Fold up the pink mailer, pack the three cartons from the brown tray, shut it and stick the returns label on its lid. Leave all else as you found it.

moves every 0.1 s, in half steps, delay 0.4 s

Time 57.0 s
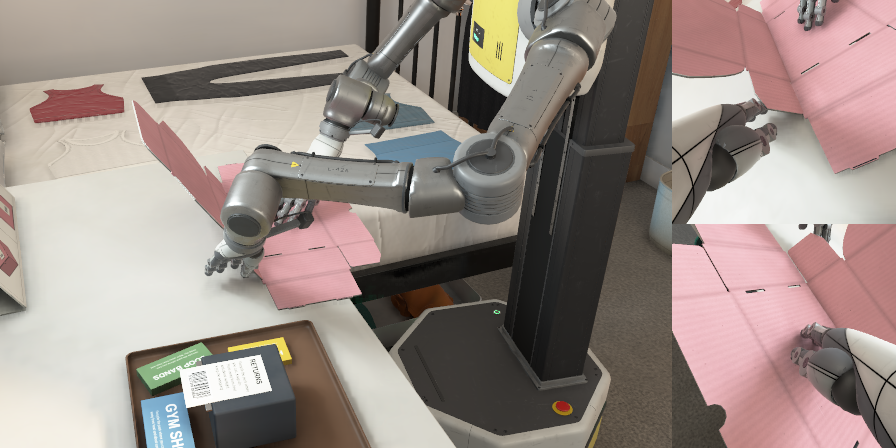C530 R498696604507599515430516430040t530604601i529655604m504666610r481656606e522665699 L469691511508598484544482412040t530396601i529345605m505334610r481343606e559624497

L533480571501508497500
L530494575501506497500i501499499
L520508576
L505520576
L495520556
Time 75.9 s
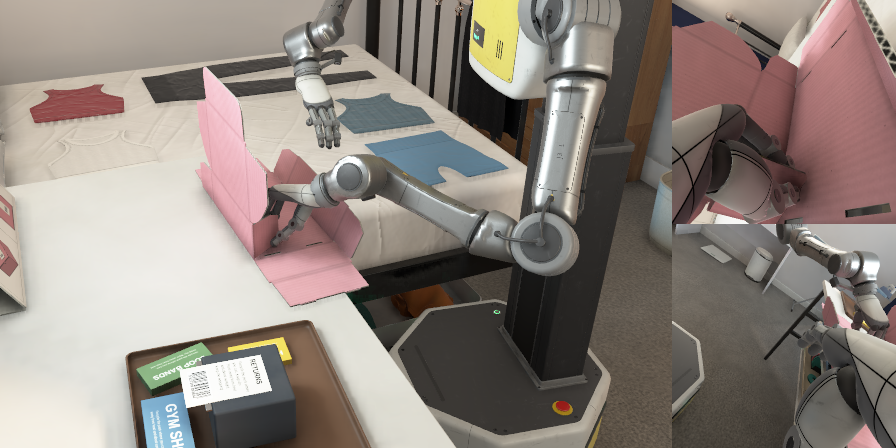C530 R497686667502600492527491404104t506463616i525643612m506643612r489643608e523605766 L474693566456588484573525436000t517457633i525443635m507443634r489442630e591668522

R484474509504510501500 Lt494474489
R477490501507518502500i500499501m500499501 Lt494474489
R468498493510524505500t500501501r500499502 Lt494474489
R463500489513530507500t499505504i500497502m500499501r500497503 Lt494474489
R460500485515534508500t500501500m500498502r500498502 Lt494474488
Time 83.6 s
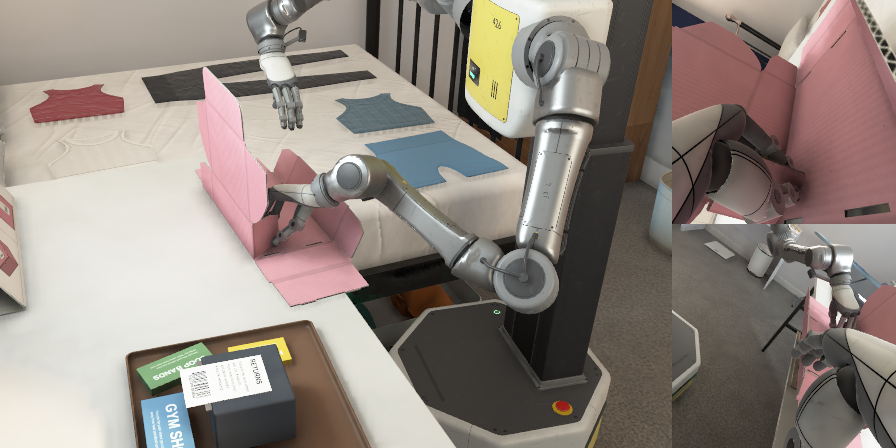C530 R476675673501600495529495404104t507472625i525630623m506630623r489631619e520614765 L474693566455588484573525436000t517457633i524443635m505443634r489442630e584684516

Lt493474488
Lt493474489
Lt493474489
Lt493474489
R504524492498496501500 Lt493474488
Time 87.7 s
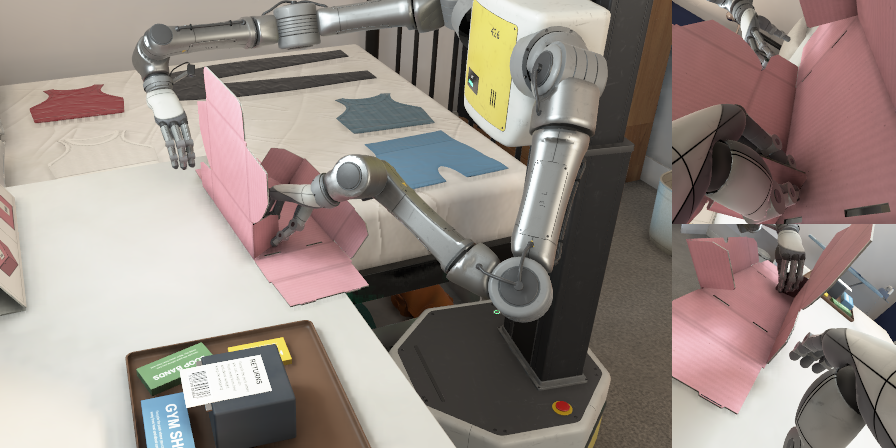C530 R418687642505600492539490408104t507474626i525627625m506628626r489629622e483629699 L474693566456588484573526437000t518456633i526443635m507443634r489441630e582686515

R583504476497498503500i501501500 Lt493474488
R580508473494498508500r500499501 Lt493474488i497521489
R566510464491500518500t500504502i501499501m500499501e521510541 Lt493474488
R550510453488500523500t500508503i500496501m500498500e517514526 Lt493474488
R534506441489498524500t499510504i500495502m500497501r500499501 Lt493474488
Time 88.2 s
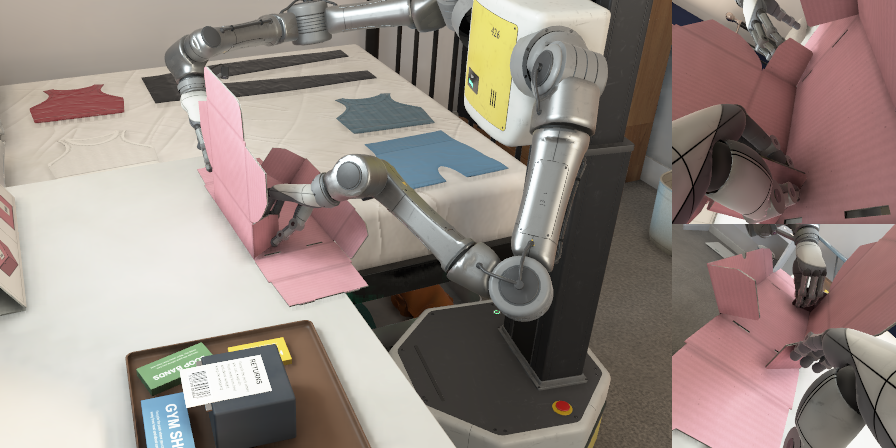C530 R438687641502600492538492408104t507474626i524627625m506628625r489629621e489633721 L474693566456588484573525437000t517456633i524443635m507443634r489441630e582686515

R517506434489498524500t499507502r500499501 Lt493474488
R491504432490500520500t499508503i500496502m500498501 Lt493474489
R480492443492500515500t498506502m500498501 Lt493474489
R492460473t498504501 Lt493474489
R510432512t498501499 Lt493474488
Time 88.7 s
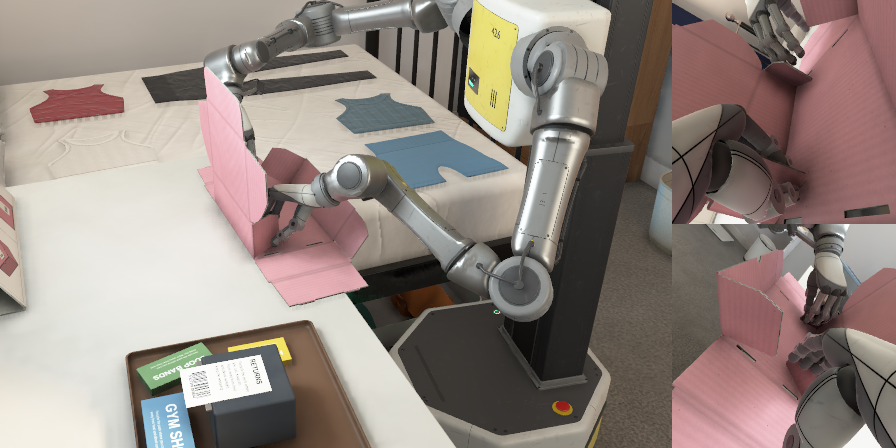C530 R451689629484598485540492409104t508482629i525623627m506625626r489626623e494637731 L474693566456588484573525436000t518456633i524443635m507443634r489441630e582686515

R521426546504500492500t498500499 Lt493474488
R524438570507500483500t499490496i500503500m500501502r500498501 Lt493474488
R523454587509500476500t499488495i500505498m500503499r500500499 Lt493474488m499510495
R525470599509500474500m500503499e523462554 Lt493474488
R530486602508504479500r500501499e534470563 Lt493474488
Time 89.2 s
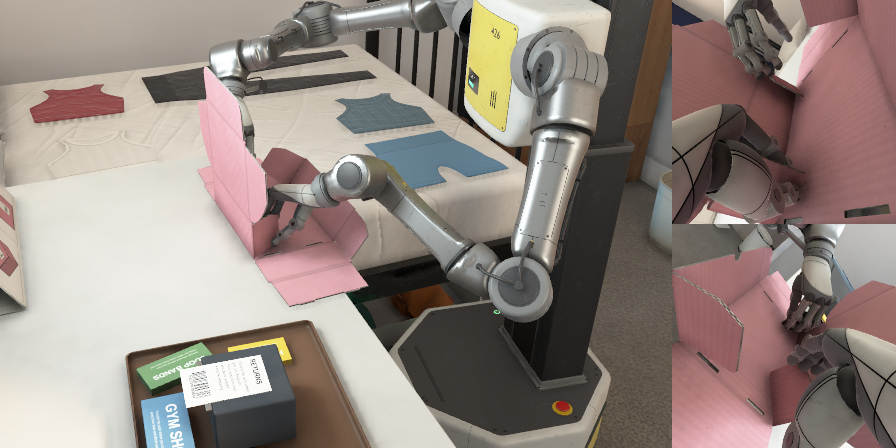C530 R450680622476595481541492409104t509488631i525620628m506623628r489626623e493636727 L474693566456588484573525436000t518456633i524443635m507443634r489441630e582686515

R538498601505510484500i500502499r500501500e548476573 Lt493474488
R544504601504518486500i500501500e561474581 Lt493474488
R547508603504524486500t500498500i500501500m500501500r500501500 Lt493474488
R550514600503530489500 Lt493474488
R553520595501534491500i500501499m500501499r500501499 Lt493474488
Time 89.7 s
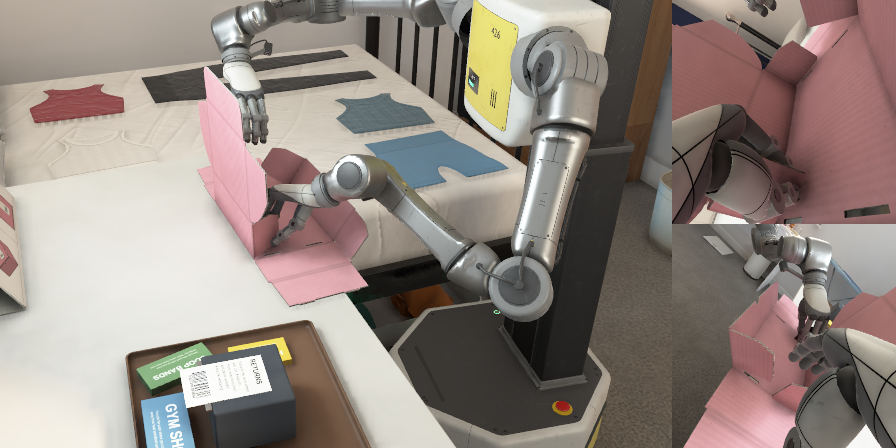C530 R458671646492599488537491408104t507477626i525625626m506626627r489626623e499626742 L474693566456588484573525436000t518456633i524443635m506443635r489441630e582686515

R553524588500538492500 Lt493474488
R551530582500538494500t500499499i500501499m500501499r500501499 Lt493474488
R551536576501538496500 Lt493474488
R545532563499534498500 Lt493474488
R527518533 Lt493474488
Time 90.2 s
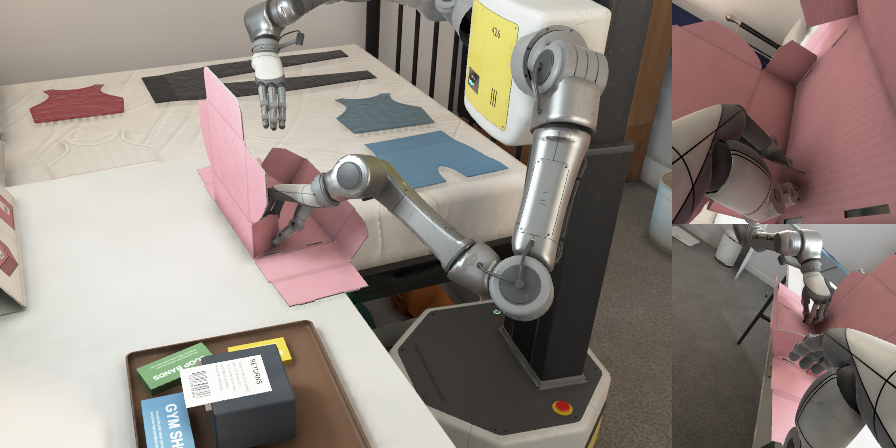C530 R471675673499599490511490401104t507475626i525627626m506627627r489628622e520617765 L474693566456588484573525436000t518456633i524443635m506443635r489441630e583686515

R509506510500504500500 Lt493474488
Lt493474488
Lt493474488
Lt493474488
Re503516503 Lt493474488
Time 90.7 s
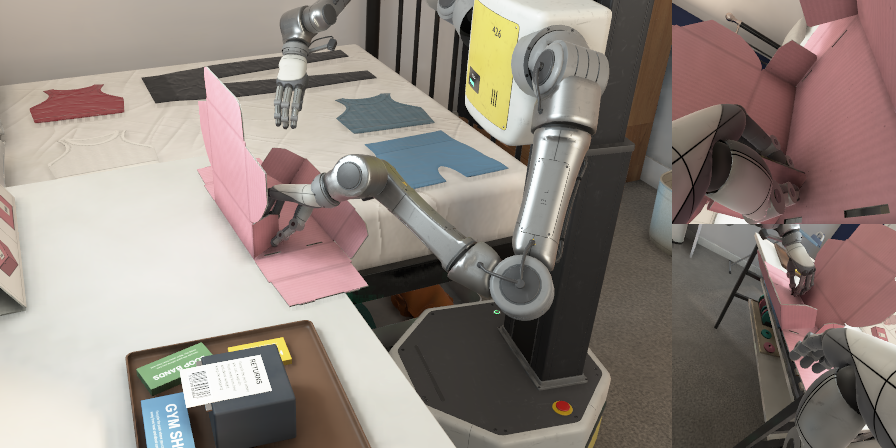C530 R481682688498599489485489402104t507476626i525627625m506628626r489628622e540604777 L474693566456588484573525436000t518456633i524443635m506443635r489441630e582686515

Re506532505 Lt493474488
Re513546508 Lt493474488
Re511554507 Lt493474488
Re512562505 Lt493474488i497520489e501506502
Re513572502 Lt493474488
Re515578500 Lt493474488
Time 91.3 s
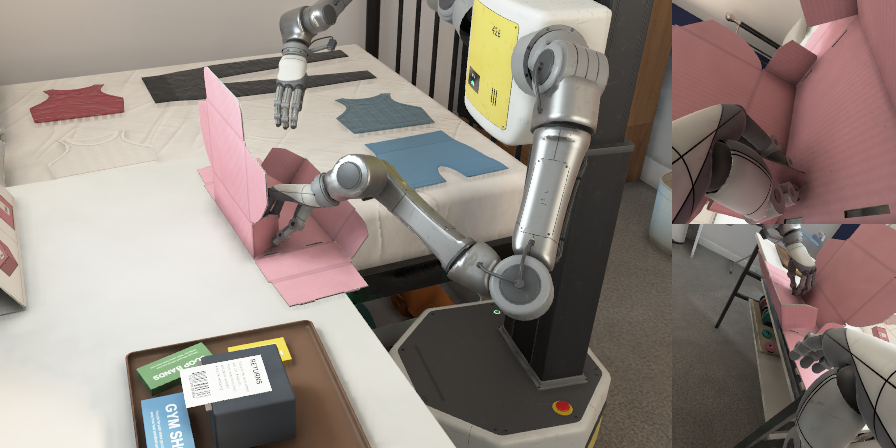C530 R481682688498599490485489402104t507476626i525627625m506628626r489628622e541607777 L474693567456588484573525436000t518456633i524443635m506443635r489441630e582686515

Re510560497 Lt493474488
Lt493474488m499510494
Lt493474488
Lt493474488
Lt493474488i497520490m500511494
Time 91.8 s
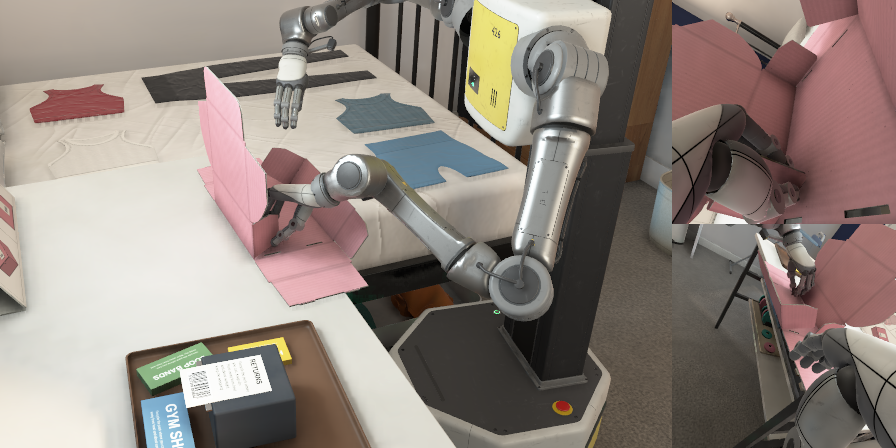C530 R481682688498599489485489402104t507476626i525627625m506628626r489628622e545623779 L474693567456588484573525437000t518456633i524443634m506443635r489441630e582686515

R501502497 Lt493474488
R500534500489504506500t500497499i500501499m500501499r500501499 Lt493474488
R501574502477508514500t500498500i500501500 Lt493474488
R499600504471510520500t500497499i500502499m500502499r500501499 Lt493474488
R497606503469510522500 Lt493474488
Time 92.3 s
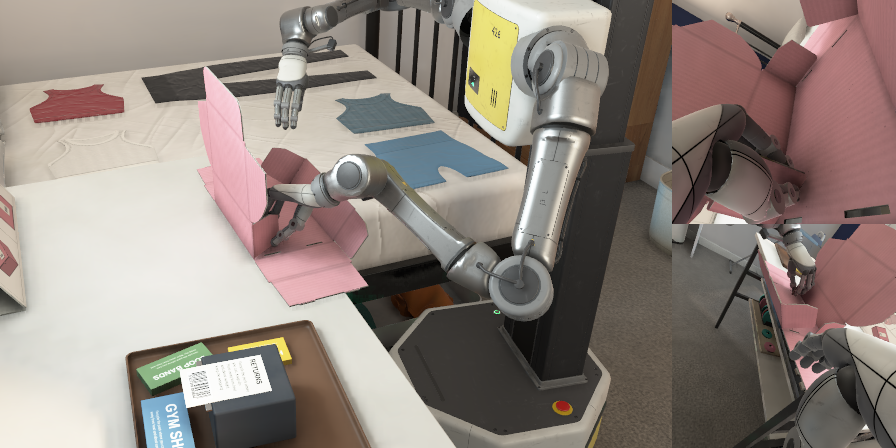C530 R481682688498599490485489402104t507476626i525627625m506628626r489628622e545627778 L474693567456588484573525436000t518456633i524443634m506443634r489441630e582686515

R492598500471508522500t500498499i500501499m500501499r500501499 Lt493474488
R486586496476508518500 Lt493474488
R480556483485506511500 Lt493474488
R474524470494502506500 Lt493474488
R469504453 Lt493474488
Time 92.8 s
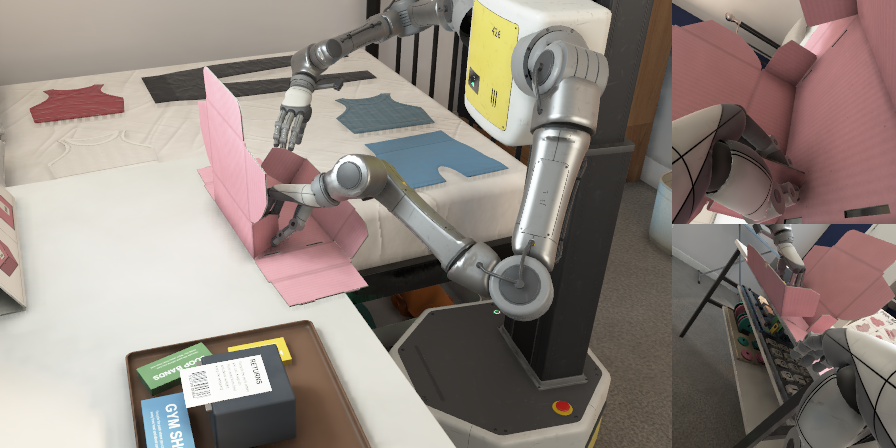C530 R479704688484593468481465408104t507472625i525629624m506630625r489630620e556644778 L474693567456588484573525436000t518456633i523443634m506443634r489441630e582686515

R466500439 Lt493474488
R476492445 Lt493474488
R488480462 Lt493474488
R498458480 Lt493474488
R502436487t500501501i500499501m500499501 Lt493474488
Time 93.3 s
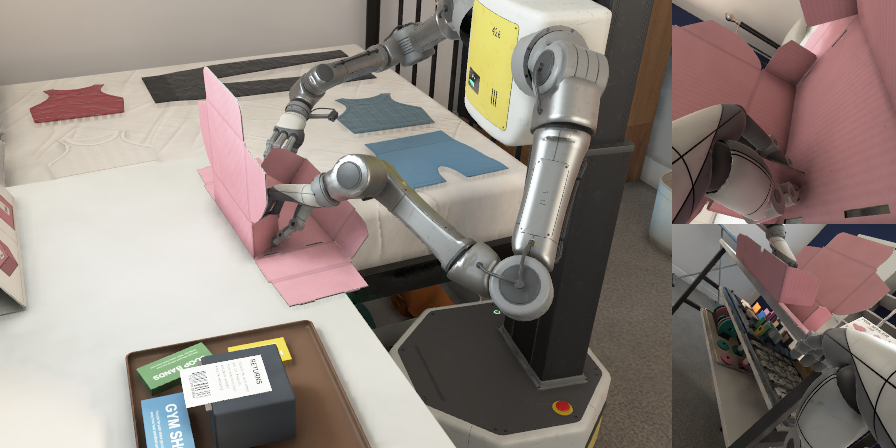C530 R472714680476588459482455413104t507471625i525630624m506630624r489630620e558662770 L474693567456588484573525436000t518456633i523443634m506443634r489441630e582686515

R503426482499502498500t500503501i500498501m500499500r499500501 Lt493474488
R501428477499504496500t499506503i500496502m500498501r499497503 Lt493474488
R502432468496506495500t499514505i500492503m500496501 Lt493475488
R502434460494508494500t499519507i499490504m500495502r500498502 Lt493475488
R502438453494508494500t498520505i499490503m500495501r500500501 Lt493475488
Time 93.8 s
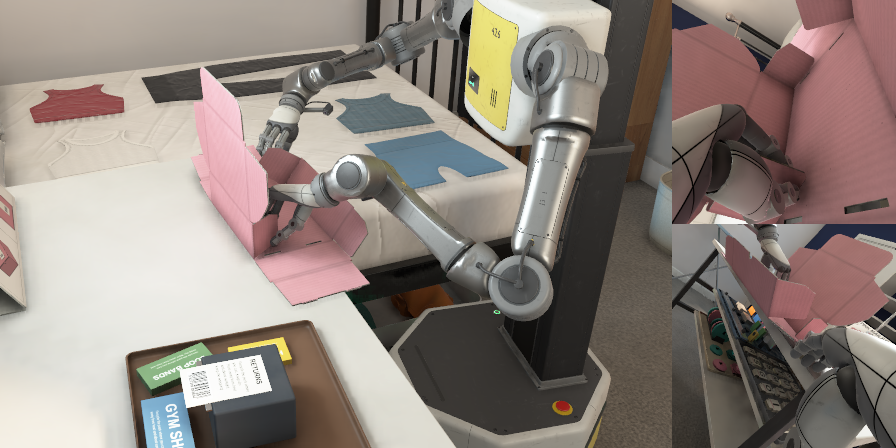C530 R469704672476588460481455413104t507473626i525629624m506629624r489629620e551661769 L474693567456588484573525436000t518456633i523443635m506443634r489441630e582686515

R503444449494508494500t498520504i499490503m500494501r500500501 Lt493475489
R503448444494510494500t497514502m500496502 Lt493475489
R506452439494510494500t498510499i500493504m500494504r500499501 Lt493475489
R510456438492512496500t497501498i500498503m500497504 Lt492475489
R517464440491514497500t497497498m500497503r500499501 Lt492475489i497522489
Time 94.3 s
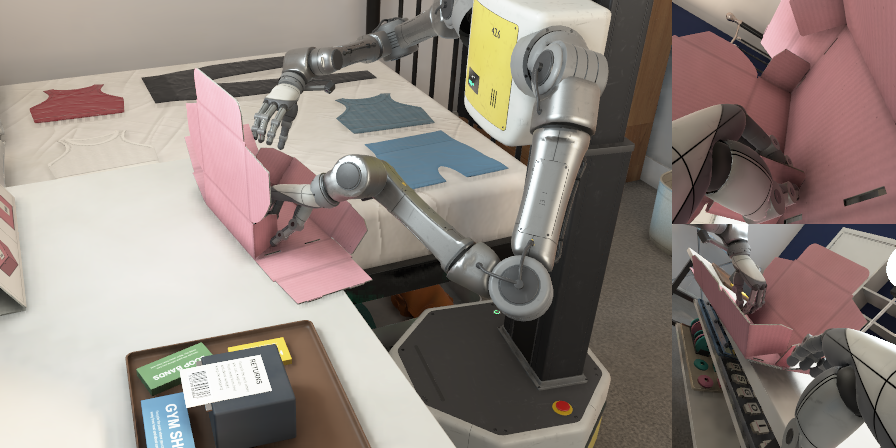C530 R470687663479588458473454416104t509494633i524617629m506623626r489622625e547658768 L474693567456588484573526437000t518456633i523442635m506443634r489442630e582686515

R523474447485518498500t497480497i501505501m500498504r500497503 Lt492476489
R529480453480522502500t497483498i501505500m500499503 Lt492476489
R534486460477526505500t498487497i501505499m500501501r499503500 Lt492475489i495521490
R535490464475526506500t500497499i500501500m501500500r500502500 Lt493475489
R533496464477526505500t500503501m500499500 Lt493475489i495518491
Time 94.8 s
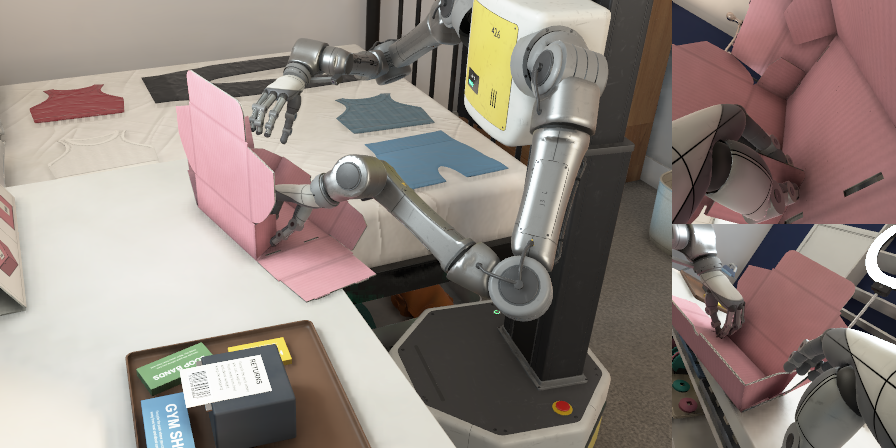C530 R472675647478586454461449423096t511502633i524611633m506617631r489617628e542670757 L473693567456588484573526437000t518455633i525442635m506443634r489442630e582686515

R529500459478526505500t500509503i500496502m500497501r500495502 Lt493475488
R525502454482524503500t500501501i500498501m500498501r500497501 Lt493475489i495521489
R525506452486522502500t500502501i500495502m500496502r500496501 Lt492475489i499524488
R522506457491518499500m500496502r500497500 Lt492475489i499523488
R518504465493514498500t500503501i500496501m500496501e546520419 Lt493475489i495520490
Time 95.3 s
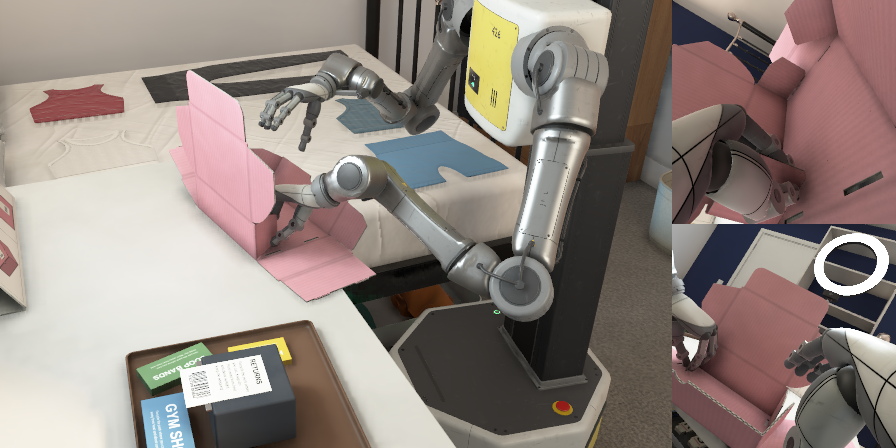C530 R480672637463574444447434447104t509488632i525616633m506616633r489616630e559696735 L474693566455588485573526437000t518455633i522442635m506443634r489442630e583686515

R495500470499510496500t500506502i500498501e496508455 Lt493475489
R470498470505506494500t500498499e440498483 Lt493475488i496521489
R450496468511502488500t500499500e392488498 Lt493475489i495519491
R442496468515500483500t500499500e376480491 Lt493475489i495520490
R456496474517496480500 Lt493475488i498523488
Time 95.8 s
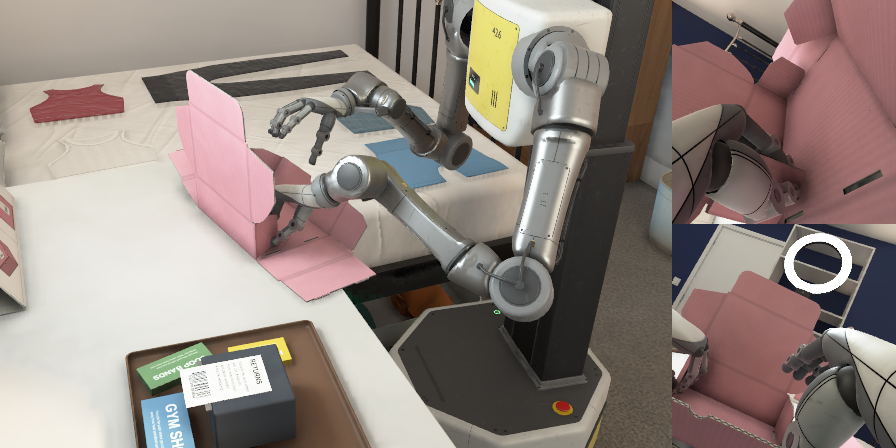C530 R484672626454568444439429464102t509492634i525610635m506611635r489610631e577709706 L474693566456588485573526437000t518455633i526442635m506443634r489442630e582686515

R477500480519490481500 Lt493475489
R491504486524486484500 Lt493475489i498522489
R496508487529484485500 Lt493475489
R498512486533486483500t500501500 Lt493475489
R498512486535492485500 Lt492475489
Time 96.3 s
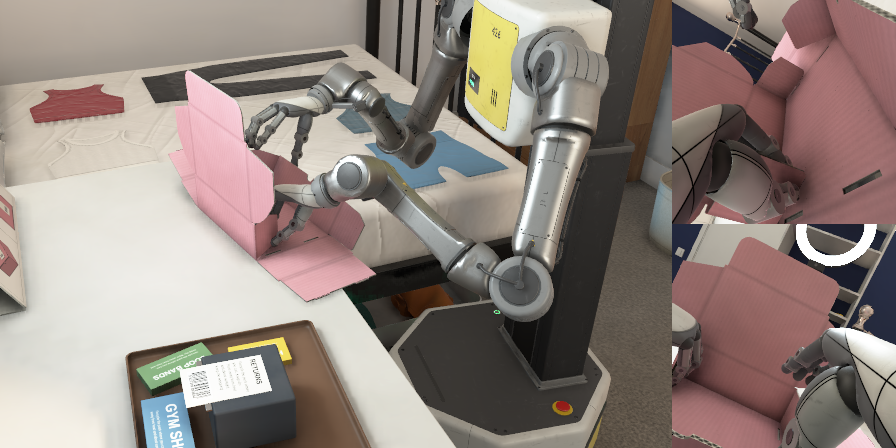C530 R473673618464580452431443456102t509492634i525609636m506610635r489610631e553705703 L474693566456588484573526437000t518456633i523442635m506443634r489442630e582686515

R498510488534496487500 Lt492475489
R499510490530498488500t500499500i500501500m500501500r500501500 Lt492475489
R498504501520490491500 Lt492475489
R498500513511480494500t500499500i500502499r500502500 Lt492475489
R499498523503472497500t500499500i500503499m500502500r500502500 Lt492475489
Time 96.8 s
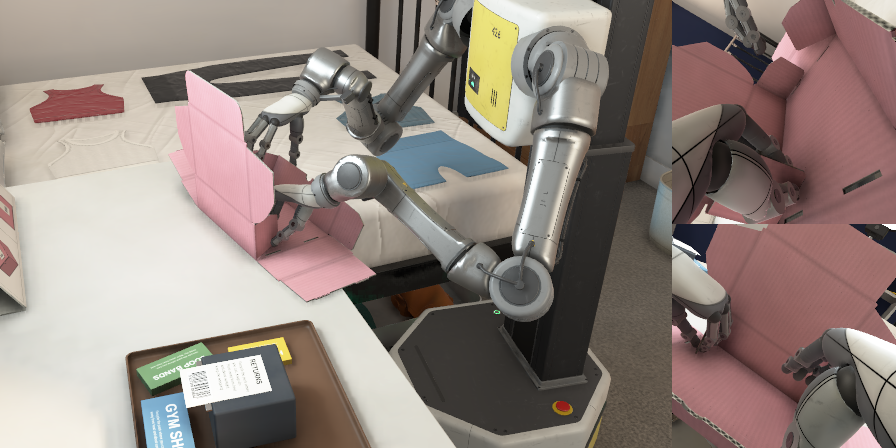C530 R472676615481595475430468436101t509492634i525609636m506610635r489610631e531696702 L474693566456588484573526437000t518456633i523442635m506443634r489442630e582686515

R500498525501466497500m500501500 Lt492475489
R498498521501462497500t500499500m500501500r500501500 Lt492475489
R497498516500460500500 Lt492475489
R495498510498462501500 Lt492475489
R495498504498462501500t500501500i500501500m500499500r500498500 Lt492475489
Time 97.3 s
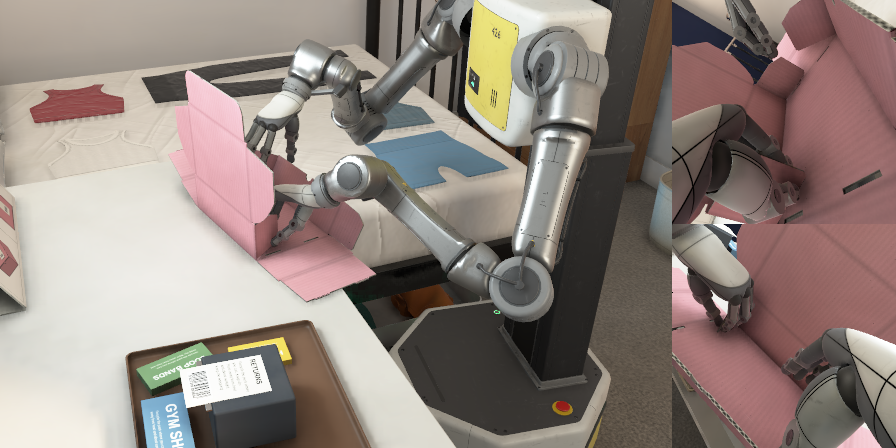C530 R472678617489598486440482422103t509491633i524609636m506612635r489613631e522689703 L474693566456588485573526437000t518456633i523442635m506443634r489442630e582686515

R494498502501462502500t500502501e477476514 Lt492475489
R492498500501462502500t500508502i500498501m500498500r500494500 Lt492475489
R489498499499462503500t500516503i500492502m500495500 Lt492475489
R487500498499462504500t500521504i500489503m500494501 Lt492475489
R484500497500462506500t500525502i500489502m500493501 Lt492475488
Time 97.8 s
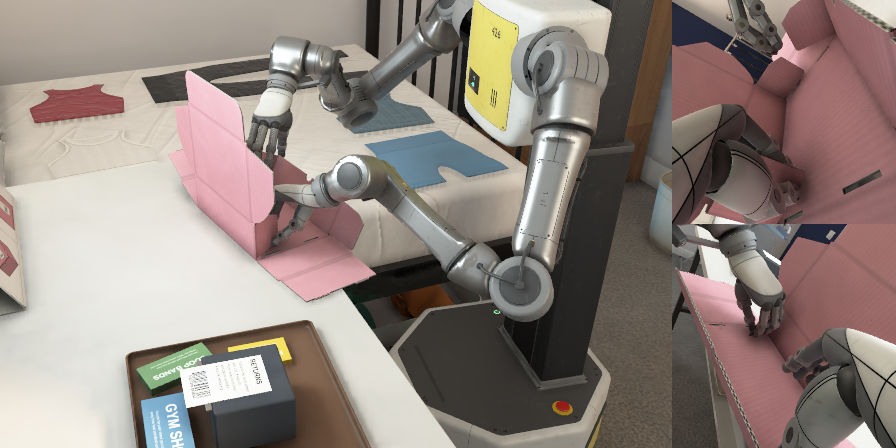C530 R471677620494598484472483406104t509490633i525611635m506612635r489612631e517683713 L474693566456588485573526437000t518456633i523442635m506443634r489442630e582686515

R484500495500462506500t499525501i500491501m500494501 Lt492475488
R482502491498462507500t499519500i500494500 Lt492474488
R480502490496464508500t498515500i499497501m500498500 Lt492474488
R477500488496464508500t497509500i500500501 Lt492474489
R476500491497464509500t497509499i500497501m500499500 Lt492475489
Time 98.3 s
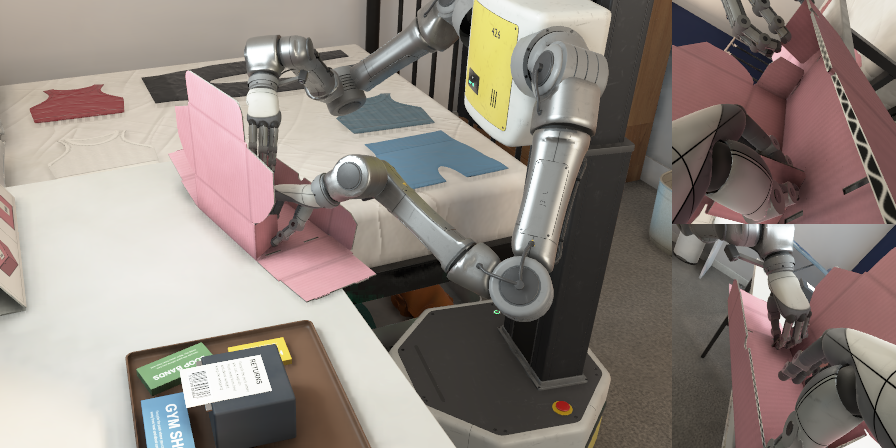C530 R468677620495598483508483402076t511509637i524597639m506604636r489607631e509675715 L474693566456588484573525437000t518456633i523442635m506443634r489442630e582686515

R483500493498476507500t498511497i500492499m500495500r500497500 Lt492475489
Rt497509496m500495499r500495500 Lt492474488
R500498500500498500500t498485497i501500497m500487499r500482501 Lt492474488
Rt496475497i501506497m500493499r500486500 Lt492474488
Rt496477499i501508498m500499500r500494500 Lt492475488
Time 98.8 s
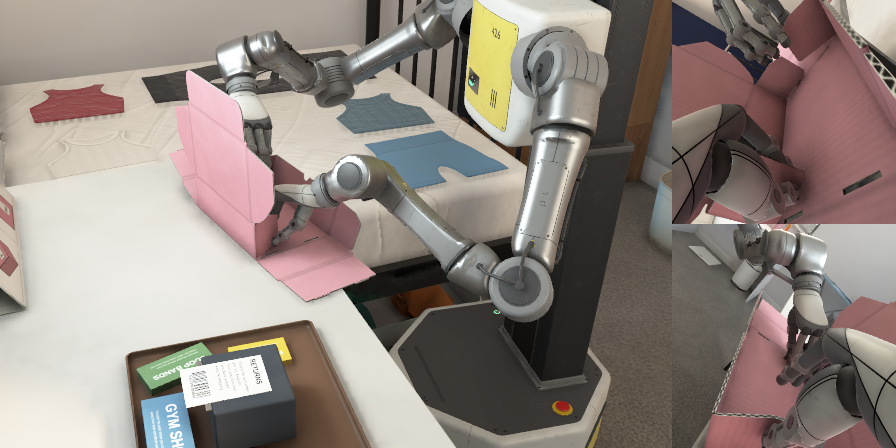C530 R462678617495598479541483411053t514526637i524591639m506601636r489607631e502668711 L474693566456588485573526437000t518456633i523442635m506443634r489442630e582686515

Rt498487500i500508499m500507500r500505500 Lt492475488i497521489
Rr500506500 Lt492475488
R501500502 Lt492475489
R501502502 Lt492474489i495519490
Lt492474489
